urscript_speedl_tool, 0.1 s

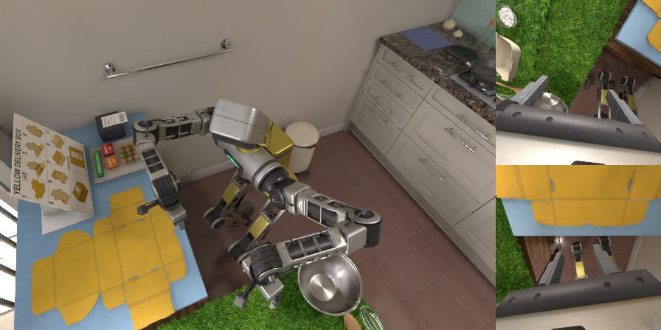R -217 894 432, -1 100 0, -61 0 79, 56. L 59 836 205, 0 100 0, -61 0 80, 110. Base. Camera 1057, 2 80 60, 100 -3 0

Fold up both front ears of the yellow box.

speedl(in_tool([0.000, 0.000, 0.000, 0.00, 0.00, 0.00]), a=5) # right
rq_move(126) # right
speedl(in_tool([0.000, 0.000, 0.000, 0.00, 0.00, 0.00]), a=5) # left
rq_move(0) # left
set_base([0.157, 0.000, 0.01])
